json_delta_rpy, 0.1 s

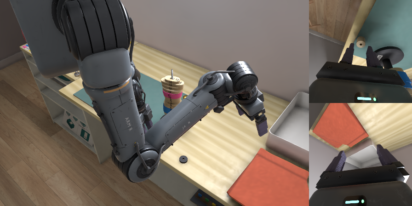R 469 -215 287, 34 0 -94, 0 100 0, 94. L 205 98 57, 17 -18 -97, 73 69 0, 39. Base. Camera -22 -716 948, 24 72 -65, 93 -37 -7

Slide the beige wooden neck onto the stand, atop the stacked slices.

{}
